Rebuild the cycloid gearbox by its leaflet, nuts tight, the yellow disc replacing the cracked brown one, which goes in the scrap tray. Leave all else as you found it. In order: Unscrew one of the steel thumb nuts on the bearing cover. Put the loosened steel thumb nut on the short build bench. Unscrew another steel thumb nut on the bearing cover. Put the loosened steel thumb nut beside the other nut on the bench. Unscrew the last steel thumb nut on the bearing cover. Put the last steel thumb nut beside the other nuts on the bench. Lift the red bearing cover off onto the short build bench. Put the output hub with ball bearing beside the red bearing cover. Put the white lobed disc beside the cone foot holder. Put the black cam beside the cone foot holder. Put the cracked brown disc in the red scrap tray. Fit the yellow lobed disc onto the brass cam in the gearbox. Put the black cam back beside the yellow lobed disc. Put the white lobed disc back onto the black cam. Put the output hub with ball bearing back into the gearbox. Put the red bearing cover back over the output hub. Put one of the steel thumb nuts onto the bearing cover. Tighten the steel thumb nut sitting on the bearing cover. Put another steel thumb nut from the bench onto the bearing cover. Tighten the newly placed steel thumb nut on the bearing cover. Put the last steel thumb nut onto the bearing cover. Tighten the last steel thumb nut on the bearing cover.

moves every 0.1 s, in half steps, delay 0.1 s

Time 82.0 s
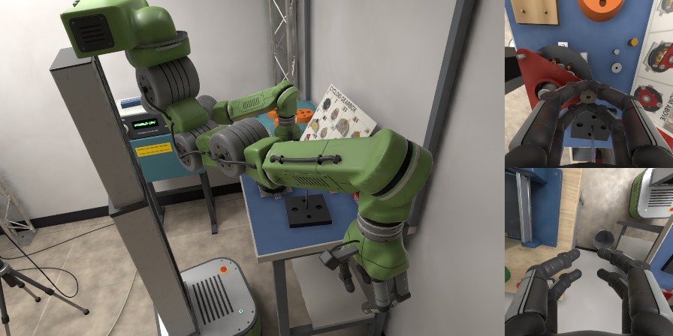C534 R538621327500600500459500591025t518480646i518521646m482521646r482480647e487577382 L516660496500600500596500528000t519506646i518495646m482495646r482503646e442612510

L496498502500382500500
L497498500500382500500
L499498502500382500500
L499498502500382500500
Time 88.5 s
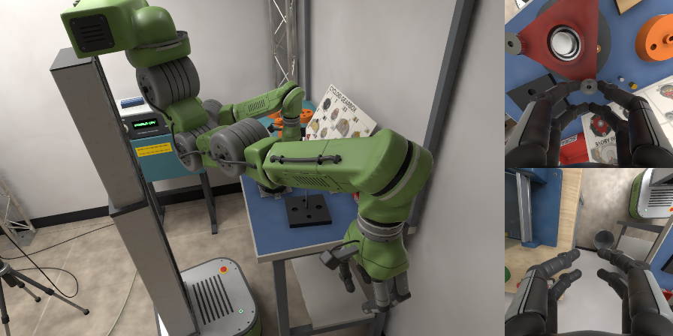C534 R538621327500600500459500591025t518480646i518521646m482521646r482480647e487577382 L521661495500600500526500596020t519518647i518482647m482494642r482506642e447616509

L493498518500388500500
L490498515500388500500
L489498514500388500500
L486498512500388500500
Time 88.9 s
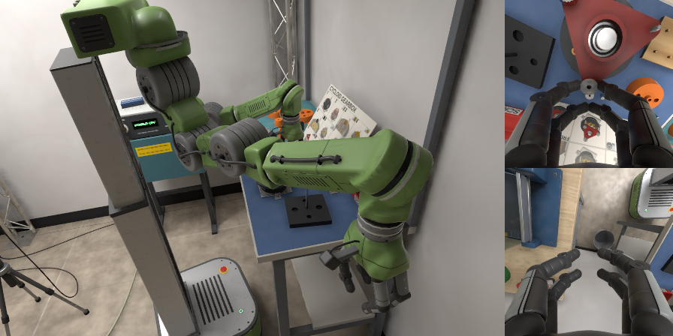C534 R538621327500600500459500591025t518480646i518521646m482521646r482480647e487577382 L520661499500600500438500578019t519518647i518482647m482494642r482506642e446620511

L482498509500386500500
L482498506500386500500
L480498502500388500500
L480498499500388500500
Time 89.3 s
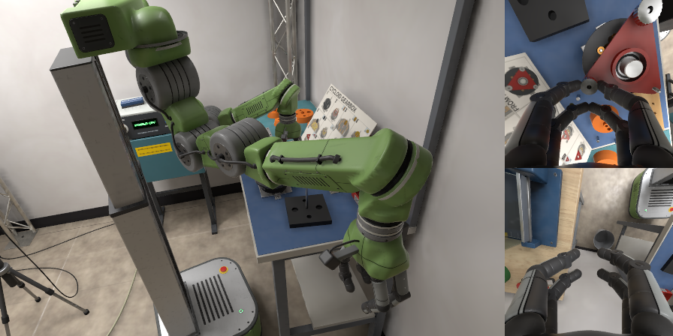C534 R538621327500600500459500591025t518480646i518521646m482521646r482480647e487577382 L517660500500600500401500517019t519518647i518482647m482494642r482506642e445623511

L481500495500388500500
L482500493499388502500
L487498494499412502500
L493498497500456500500
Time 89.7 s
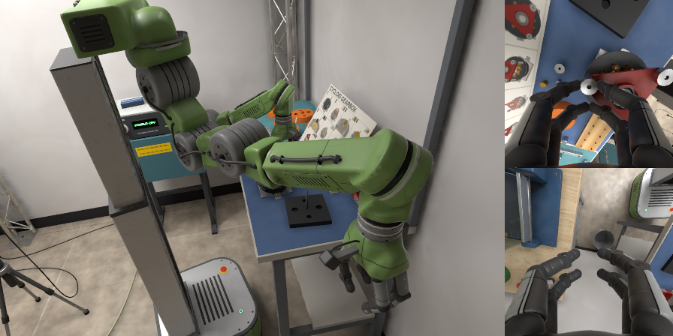C534 R538621327500600500459500591025t518480646i518521646m482521646r482480647e487577382 L514661499500600500421500439019t519518647i518482647m482494642r482506642e442626511

L496498499500488500500
hold
hold
L497496500
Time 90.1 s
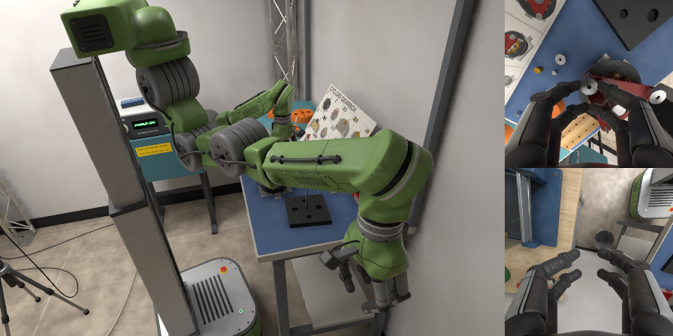C534 R538621327500600500459500591025t518480646i518521646m482521646r482480647e487577382 L513660499500600500434500425019t519518647i518482647m482494642r482506642e442626511

L497494500
L497490500
L499484502
L499472502500502500500
